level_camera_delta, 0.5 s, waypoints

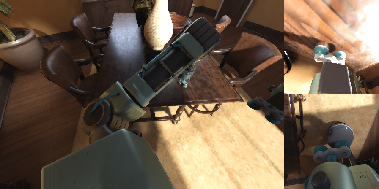R 333 276 162, 0 100 0, 48 0 -88, 40. L 284 574 565, -2 100 1, 47 2 -88, 0. Camera 1512, 0 78 63, 100 0 0

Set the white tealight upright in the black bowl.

R500500500 L475394524498500499500
